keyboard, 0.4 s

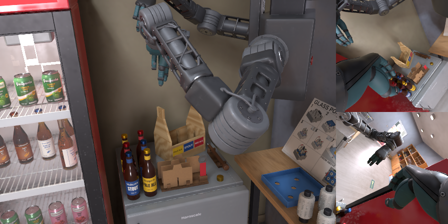R -105 140 1146, -34 93 -16, -7 -19 -98, 30, tips 15 24 124, 23 69 125, 7 70 125, -10 40 66. L -35 271 916, -12 99 2, -8 1 -100, 31, tips 15 -24 124, 24 -70 125, 6 -70 125, -10 -40 66. Base. Camera 843, -2 39 92, 100 6 0

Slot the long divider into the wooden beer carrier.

L> a22 f35 w11 q7 l3
